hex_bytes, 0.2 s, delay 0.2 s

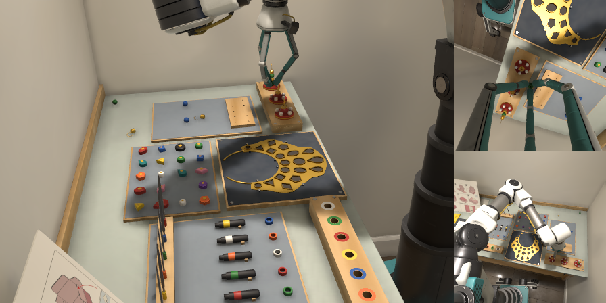R 93 539 1211, -3 100 5, -100 -3 2, 10, tips 0 -10 199, 10 6 199, -10 5 199. Base. Camera 658, -2 53 85, 100 4 0

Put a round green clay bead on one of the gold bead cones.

80B7EC818800800800FFF800800800800800800800800800800800800
